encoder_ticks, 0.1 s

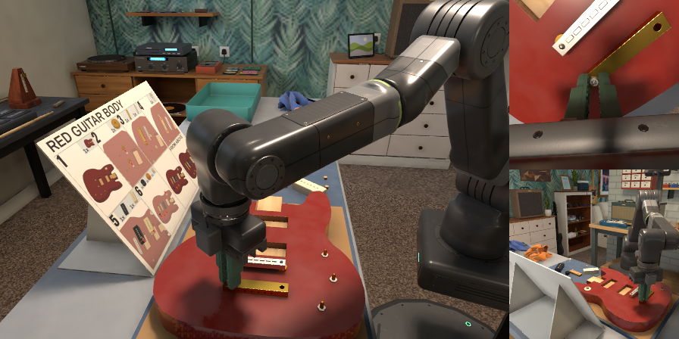R joints -54 50 49 0 81 166, 490 486 82, 0 0 -100, -93 37 0, 10. Torso joints 337. Camera 307 824 471, 34 -82 -47, -92 -39 0
1431,2614,2610,2047,2968,3937,10,337

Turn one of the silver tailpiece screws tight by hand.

1431,2614,2608,2047,2971,3937,25,337
